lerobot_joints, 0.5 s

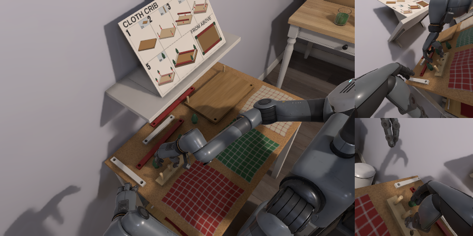R joints 72 -2 -65 76 31 -75 59, 540 274 82, 5 3 -100, 88 48 5, 42, tips 17 17 123, 26 76 124, 6 76 125, -13 40 66. L joints 8 43 41 106 80 -99 -35, 483 487 147, 20 -16 -97, -78 57 -26, 96, tips 17 13 122, 29 -106 123, 6 -107 125, -18 -107 121. Torso joints 555. Base. Camera 65 584 1058, 49 -41 -77, -72 -69 -9
{"right_j1.pos": 71.6, "right_j2.pos": -2.0, "right_j3.pos": -64.8, "right_j4.pos": 75.9, "right_j5.pos": 30.8, "right_j6.pos": -75.1, "right_j7.pos": 59.3, "right_grip.pos": 44, "right_thumb_x.pos": 16.6, "right_thumb_y.pos": 17.3, "right_thumb_z.pos": 123.1, "right_index_x.pos": 26.2, "right_index_y.pos": 75.9, "right_index_z.pos": 124.4, "right_middle_x.pos": 5.6, "right_middle_y.pos": 76.1, "right_middle_z.pos": 124.7, "right_ring_x.pos": -13.1, "right_ring_y.pos": 40.4, "right_ring_z.pos": 66.5, "left_j1.pos": 8.2, "left_j2.pos": 42.8, "left_j3.pos": 40.9, "left_j4.pos": 106.1, "left_j5.pos": 80.0, "left_j6.pos": -99.1, "left_j7.pos": -35.4, "left_grip.pos": 100, "left_thumb_x.pos": 16.9, "left_thumb_y.pos": 12.6, "left_thumb_z.pos": 122.0, "left_index_x.pos": 29.1, "left_index_y.pos": -106.0, "left_index_z.pos": 123.5, "left_middle_x.pos": 5.6, "left_middle_y.pos": -106.9, "left_middle_z.pos": 124.6, "left_ring_x.pos": -18.0, "left_ring_y.pos": -107.0, "left_ring_z.pos": 121.0, "t1.pos": 554.9, "forward.pos": 0.0, "left.pos": 0.0, "turn_left.pos": 0.0}

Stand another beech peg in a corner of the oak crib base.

{"right_j1.pos": 70.7, "right_j2.pos": -2.0, "right_j3.pos": -65.6, "right_j4.pos": 75.6, "right_j5.pos": 30.1, "right_j6.pos": -74.2, "right_j7.pos": 59.5, "right_grip.pos": 44, "right_thumb_x.pos": 16.6, "right_thumb_y.pos": 17.1, "right_thumb_z.pos": 123.1, "right_index_x.pos": 26.0, "right_index_y.pos": 76.0, "right_index_z.pos": 124.4, "right_middle_x.pos": 5.6, "right_middle_y.pos": 75.5, "right_middle_z.pos": 124.2, "right_ring_x.pos": -13.2, "right_ring_y.pos": 40.4, "right_ring_z.pos": 66.6, "left_j1.pos": 8.2, "left_j2.pos": 42.8, "left_j3.pos": 40.9, "left_j4.pos": 106.1, "left_j5.pos": 80.0, "left_j6.pos": -99.1, "left_j7.pos": -35.4, "left_grip.pos": 100, "left_thumb_x.pos": 16.8, "left_thumb_y.pos": 12.6, "left_thumb_z.pos": 122.0, "left_index_x.pos": 29.1, "left_index_y.pos": -106.0, "left_index_z.pos": 123.5, "left_middle_x.pos": 5.6, "left_middle_y.pos": -106.9, "left_middle_z.pos": 124.6, "left_ring_x.pos": -18.0, "left_ring_y.pos": -107.0, "left_ring_z.pos": 121.0, "t1.pos": 554.9, "forward.pos": 0.0, "left.pos": 0.0, "turn_left.pos": 0.0}
